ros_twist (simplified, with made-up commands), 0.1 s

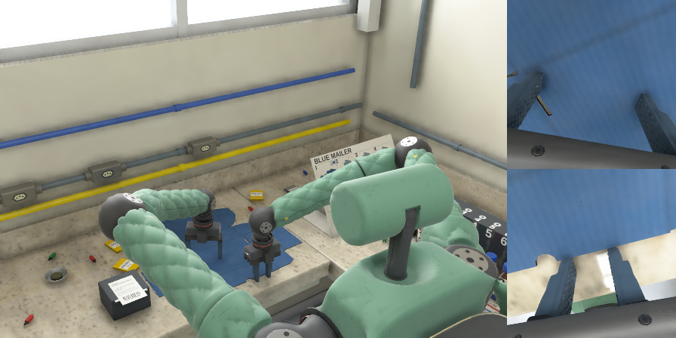R 700 -124 12, -1 0 -100, -2 -100 0, 34. L 899 -16 15, 1 0 -100, -58 -81 0, 96. Base. Camera -506 669 1121, 76 -48 -45, -53 -85 1

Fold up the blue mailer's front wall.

right_twist: {linear: {x: 0.003, y: 0.001, z: 0.010}, angular: {x: 0.00, y: 0.00, z: 0.00}}
right_gripper: {position: 0.034}
left_twist: {linear: {x: 0.000, y: 0.000, z: 0.000}, angular: {x: 0.00, y: 0.00, z: 0.00}}
left_gripper: {position: 0.096}
cmd_vel: {linear: {x: 0.000, y: 0.000}, angular: {z: 0.00}}
